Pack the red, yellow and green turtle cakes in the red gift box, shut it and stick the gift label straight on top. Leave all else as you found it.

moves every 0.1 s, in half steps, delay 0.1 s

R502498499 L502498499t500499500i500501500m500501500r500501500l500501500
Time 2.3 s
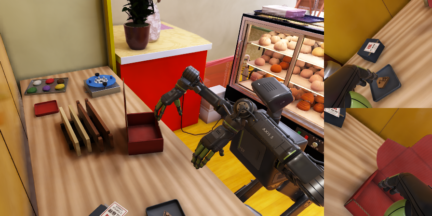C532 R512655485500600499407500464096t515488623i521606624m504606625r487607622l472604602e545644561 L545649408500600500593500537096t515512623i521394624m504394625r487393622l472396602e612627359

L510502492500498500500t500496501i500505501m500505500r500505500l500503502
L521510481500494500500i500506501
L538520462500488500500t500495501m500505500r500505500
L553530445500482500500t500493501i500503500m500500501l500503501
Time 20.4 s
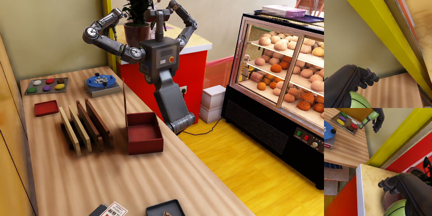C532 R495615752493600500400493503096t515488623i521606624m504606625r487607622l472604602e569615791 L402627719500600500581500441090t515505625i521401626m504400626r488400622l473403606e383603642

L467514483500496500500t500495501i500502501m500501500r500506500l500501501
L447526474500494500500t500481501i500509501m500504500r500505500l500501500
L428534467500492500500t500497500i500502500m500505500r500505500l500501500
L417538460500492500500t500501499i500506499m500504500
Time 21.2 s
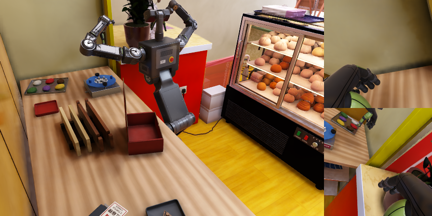C532 R495615752493600500400493503096t515488623i521606624m504606625r487607622l472604602e569615791 L376639707500600500586500449071t515496625i521409626m504410626r488410622l474412610e380620626

L415540462500490502500t500494500i500504500m500503500
L415540462500490500500t500509500i500497500m500498500
L415540460500490500500m500496500
L415540460500492502500
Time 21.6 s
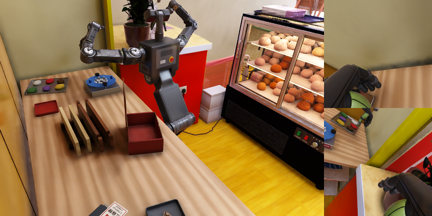C532 R495615752493600500400493503096t515488623i521606624m504606625r487607622l472604602e569615791 L357648699500600500589500455056t515485625i521416626m504414625r488410622l473411609e382629617

L415540462500492502500
L415540462501490502500
L415540462501490502500
L415540462500490500500
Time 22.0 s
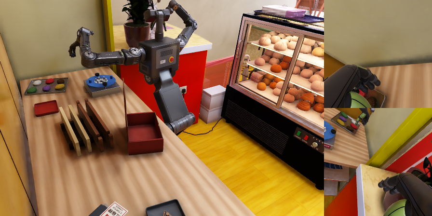C532 R495615752493600500400493503096t515488623i521606624m504606625r487607622l472604602e569615791 L338657691500600500592500461068t515495625i521412626m504411625r488410622l473411609e384634612

L414540464500490500500e501498502
L414540464501490502500
L414536464501490502500
L416540464500490502500
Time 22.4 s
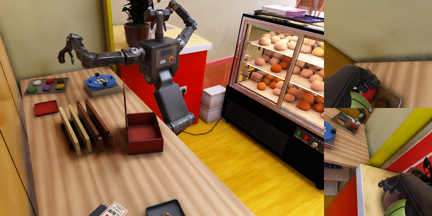C532 R495615752493600500400493503096t515488623i521606624m504606625r487607622l472604602e569614791 L318667682500600501595500468069t515495625i521412626m504411625r488410622l473411609e384635612

L416540464500490502500
L416542464502490500500
L418542467502490500500
L424544468500488502500
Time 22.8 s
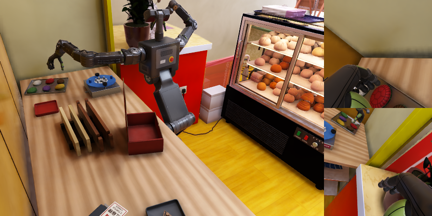C532 R495615752493600500400493503096t515488623i521606624m504606625r487607622l472604602e569615791 L299677674500600501597500475069t515495625i521412626m504411625r488410622l473411609e381635618

L433546473500486502500e480500555
L456542485501488502500
L481532495501492502500
L498518500
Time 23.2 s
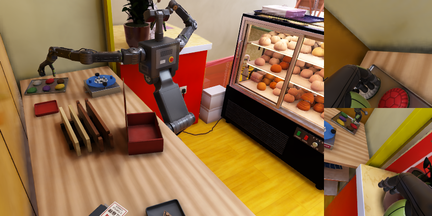C532 R495615752493600500400493503096t515488623i521606624m504606625r487607622l472604602e569615791 L285687668500600501599500484069t515495625i521412626m504411625r488410622l473411609e377636628

hold
L503496503
hold
L501498502500498500500
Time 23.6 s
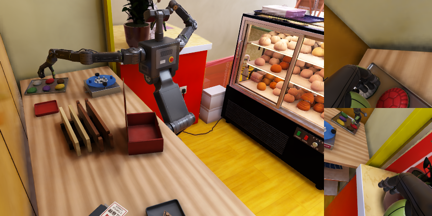C532 R495615752493600500400493503096t515488623i521606624m504606625r487607622l472604602e569615791 L284690667500600501599500486069t515495625i521412626m504411625r488410622l473411609e376637629

L501510502500492500500
L500522502500488500500
L500528502500490502500
L501530502t500497499i500503499m500505500r500505500l499504500
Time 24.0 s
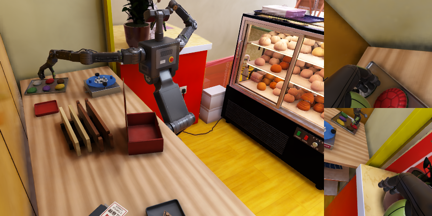C532 R495615752493600500400493503096t515488623i521606624m504606625r487607622l472604602e569615791 L283693668500600501600500491069t515495625i521412626m504411625r488410622l473411609e376637631

L501526502l499504500
L502522500t500497500i500504500m500505500r500505500l499502500
L504510499t500498500m500501500r500503500l500499499
Lt500493500i500504500m500501500l499498498
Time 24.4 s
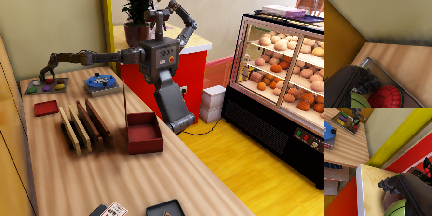C532 R495615752493600500400493503096t515488623i521606624m504606625r487607622l472604602e569615791 L283699668499600501600501493062t515492624i521415625m504416625r488415622l473417611e376639632

L502500499
Lt500494500i500504500m500502500r500505500l499503498
Lt500494500m500503500r500506500l500504499
Li500503500
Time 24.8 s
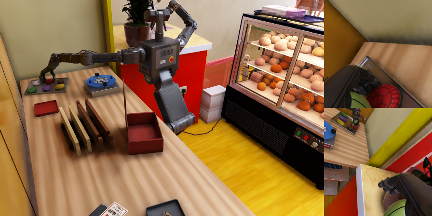C532 R495615752493600500400493503096t515488623i521606624m504606625r487607622l472604602e569615791 L283699668499600501600501493057t515489624i521418625m504416625r488418622l472417609e376640632

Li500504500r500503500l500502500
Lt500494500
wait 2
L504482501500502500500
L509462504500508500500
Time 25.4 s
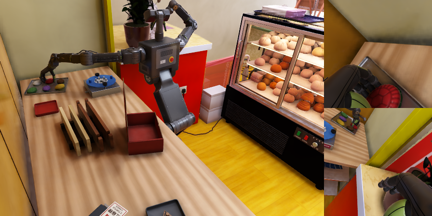C532 R495615752493600500400493503096t515488623i521606624m504606625r487607622l472604602e569615791 L283699668499600501600501493055t515488624i521419625m504419625r488423622l472421609e376640632

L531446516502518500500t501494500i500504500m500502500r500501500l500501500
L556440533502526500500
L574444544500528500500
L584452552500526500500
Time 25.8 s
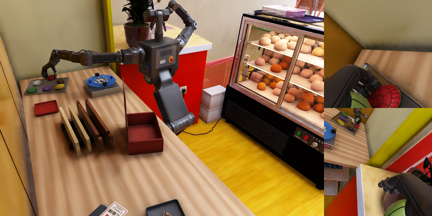C532 R495615752493600500400493503096t515488623i521606624m504606625r487607622l472604602e569615791 L289690672500600501598501481053t515487625i521419626m504419625r488424622l472422609e378637625

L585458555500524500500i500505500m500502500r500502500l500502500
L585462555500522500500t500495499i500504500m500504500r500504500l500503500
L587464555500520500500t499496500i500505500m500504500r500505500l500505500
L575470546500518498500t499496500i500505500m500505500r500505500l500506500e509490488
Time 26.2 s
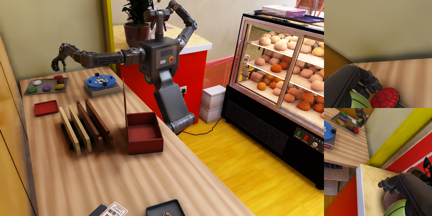C532 R495615752493600500400493503096t515488623i521606624m504606625r487607622l472604602e569615791 L307681684499600501593502463043t516481624i521424626m504422625r488426622l472424609e381637617

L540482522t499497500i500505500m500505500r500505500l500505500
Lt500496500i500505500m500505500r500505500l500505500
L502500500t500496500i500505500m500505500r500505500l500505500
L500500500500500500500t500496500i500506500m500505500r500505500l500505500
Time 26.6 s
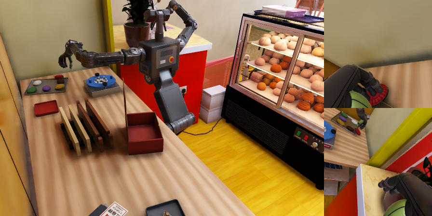C532 R495615752493600500400493503096t515488623i521606624m504606625r487607622l472604602e569615791 L316677690499600501590501456033t515477624i521430626m504428625r488432622l472430609e382635615

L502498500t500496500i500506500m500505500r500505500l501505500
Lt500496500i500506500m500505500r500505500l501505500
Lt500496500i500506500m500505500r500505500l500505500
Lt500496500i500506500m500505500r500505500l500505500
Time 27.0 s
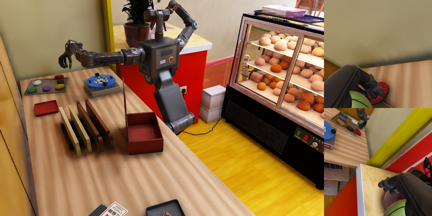C532 R495615752493600500400493503096t515488623i521606624m504606625r487607622l472604602e569615791 L316678690499600501590501456021t515472624i521438626m504434625r488439622l473437609e382635615

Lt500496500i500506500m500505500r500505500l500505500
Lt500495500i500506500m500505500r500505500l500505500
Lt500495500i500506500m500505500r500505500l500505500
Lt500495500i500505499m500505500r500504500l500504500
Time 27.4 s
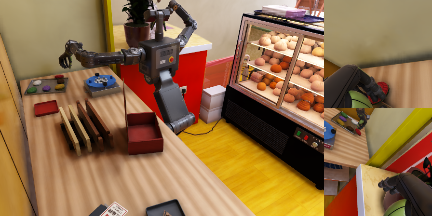C532 R495615752493600500400493503096t515488623i521606624m504606625r487607622l472604602e569615791 L316678690499600501590501456010t515467624i521445626m504440625r488445622l472443609e382635615

Lt500495500m500505500
L498498500t500507500i500490500m500492500r500488500l500489500
L489500503496496501500t500520500i500478501m500479500r500475500l499478500
L479504509490492499500t500532499i500468500m500472500r500469500l501473502
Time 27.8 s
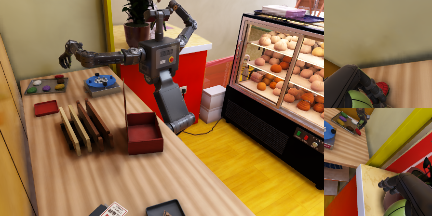C532 R495615752493600500400493503096t515488623i521606624m504606625r487607622l472604602e569615791 L316678690499600501590501456002t515463625i521448625m504444625r488446622l472445609e382635615

L472506512488490499500t500527500i500474500m500473500r500478500l501472499
L468506512488490499500i500481499r500486500l501485498
L466506510488492499500r500491499l500491497
L468508511486492498500
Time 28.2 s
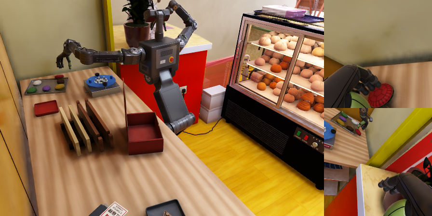C532 R495615752493600500400493503096t515488623i521606624m504606625r487607622l472604602e569615791 L310679692501600493593497462067t515495625i521414626m504412626r488415622l472411609e378633624

L468508511488490499500
L468506511488490499500r500499500
L471508507489492501500
L474510506491494502500
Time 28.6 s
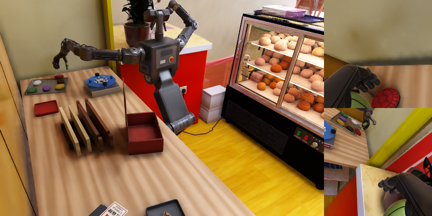C532 R495615752493600500400493503096t515488623i521606624m504606625r487607622l472604602e569615791 L302682694503599484595492469072t515497625i521410625m504409625r488409621l473412609e375631636

L478512498494494500500
L483512496
L486514490498498501500
L488514491
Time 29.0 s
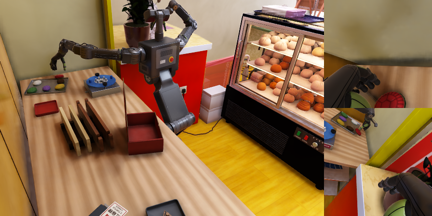C532 R495615752493600500400493503096t515488623i521606624m504606625r487607622l472604602e569615791 L297685694504598479596490474072t515497625i521410625m504409625r488409621l473411609e374632644

L490514489500500500500
L492512492
hold
hold
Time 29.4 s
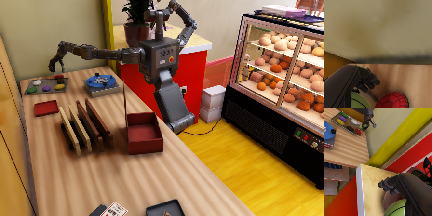C532 R495615752493600500400493503096t515488623i521606624m504606625r487607622l472604602e569615791 L294689692504598479596490474072t515497625i521410625m504409625r488409621l473411609e373634645

hold
hold
L502498499
hold
L504498499
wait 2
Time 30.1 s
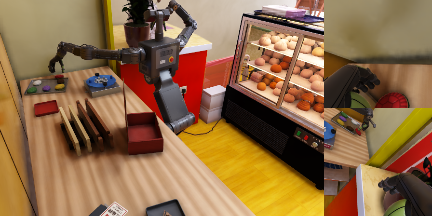C532 R495615752493600500400493503096t515488623i521606624m504606625r487607622l472604602e569615791 L294689692504598479596490474072t515497625i521410625m504409625r488409621l473411609e373634645

L507510496501500502500
L512522493503500505500
L509528490
L506526491t500496500i500506500m500505500r500505500l500503500e502504490
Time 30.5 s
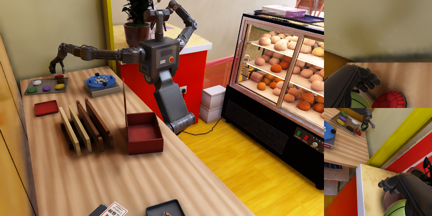C532 R495615752493600500400493503096t515488623i521606624m504606625r487607622l472604602e569615791 L295692691502598480596492474072t515497625i521410625m504409625r488409621l473411609e374635642

L503524495l500503500e503500497
L503520497i500506500m500505500r500505500l499501499
L502510499t500497500i500504500m500505500r500505500l499498499
Lt500497500l499497498
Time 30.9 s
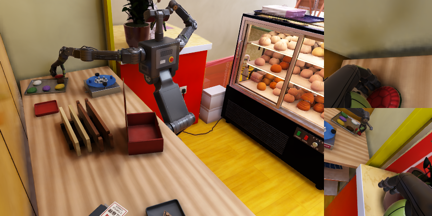C532 R495615752493600500400493503096t515488623i521606624m504606625r487607622l472604602e569615791 L295698690502598480596493474064t515493625i521416625m504414625r488414621l474417611e374636641

Lt500496500i500501500l499497498
Lt500496500i500505500m500505500r500505500l499492498
Lt500496500m500505500r500505500
Lt500496500i500505500m500505500r500505500
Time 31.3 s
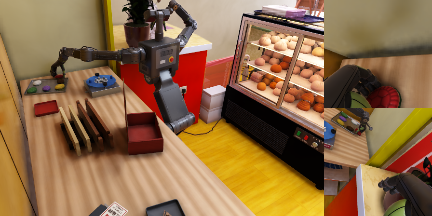C532 R495615752493600500400493503096t515488623i521606624m504606625r487607622l472604602e569615791 L295698690502598480596492474057t515491625i521419625m504418626r488419621l473416611e374636641

Lt500497500i500501500m500500499r500504500
Lt500493500i500501500
hold
Li500502500m500502500r500502500
Li500503500r500501500
Lm500503500
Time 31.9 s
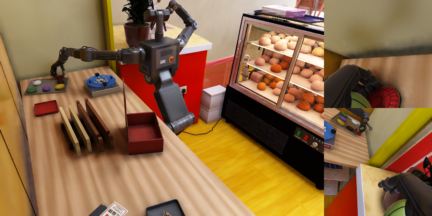C532 R495615752493600500400493503096t515488623i521606624m504606625r487607622l472604602e569615791 L295698690502598480596492474053t515489625i521421625m504420625r488425622l472410609e374636641

Li500503500
hold
L502492499
L504482499t500494500i500503500
L508470502501500502500
L514462503504502501500
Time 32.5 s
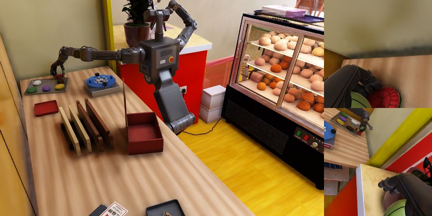C532 R495615752493600500400493503096t515488623i521606624m504606625r487607622l472604602e569615791 L296696690502598480596493474052t515488625i521422626m504421625r488425622l472410609e374636641

L530462505506504500500
L551472511510506501500t500495499i500504499m500503500
L564478514514508502500
L571482514516510500500
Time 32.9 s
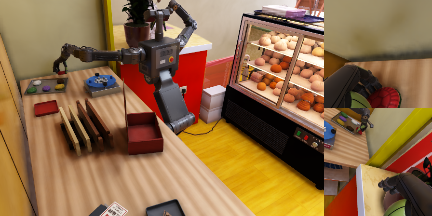C532 R495615752493600500400493503096t515488623i521606624m504606625r487607622l472604602e569615791 L303690692501599486595495470051t515487625i521422625m504422625r488425622l472410609e375634634

L570484516515510500500
L568486517515508500500
L558486515513508499500
L545490509510506501500t501494500r500501500
